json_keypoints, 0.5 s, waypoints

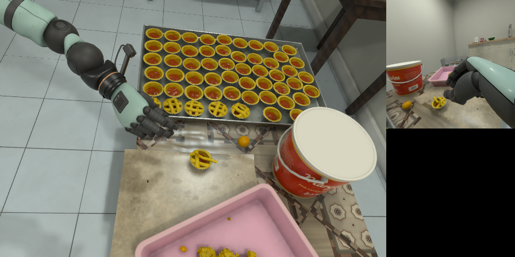R 457 -232 676, 80 -12 -58, 16 -90 41, 14, tips 15 32 124, 22 61 125, 5 61 125, -11 40 66, -27 38 60. Camera 432 -565 1169, 13 55 -83, 99 -3 13
{"arm": {"points": [360.5, -217.2, 746.5, 454.0, -216.8, 669.4, 459.5, -247.3, 683.5], "thumb": [14.8, 32.3, 124.4], "index": [21.7, 61.1, 125.1], "middle": [5.0, 61.4, 125.5], "ring": [-11.3, 40.2, 65.7], "little": [-27.0, 37.5, 59.6]}}

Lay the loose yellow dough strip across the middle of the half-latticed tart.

{"arm": {"points": [329.8, -206.2, 768.1, 423.8, -205.7, 691.6, 429.3, -236.5, 705.9], "thumb": [15.1, 32.5, 124.6], "index": [22.1, 61.1, 125.1], "middle": [5.0, 61.8, 125.5], "ring": [-11.5, 40.2, 65.0], "little": [-27.1, 37.5, 59.7]}}
